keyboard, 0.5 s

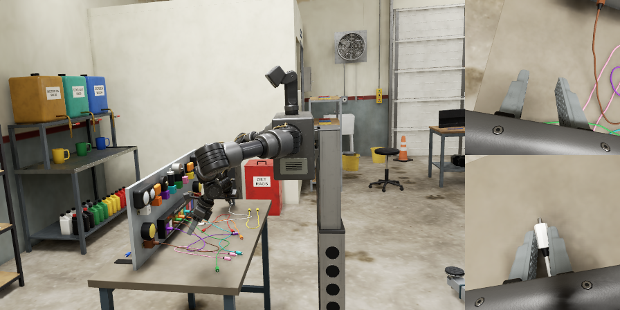R -42 765 2547, 18 80 57, 96 0 -30, 14. L -206 600 1637, -49 87 8, 15 0 99, 33. Base. Camera 1584, -1 17 98, 100 5 0

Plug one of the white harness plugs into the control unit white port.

R> a3 r113 s23 k10 q18 l2 x7
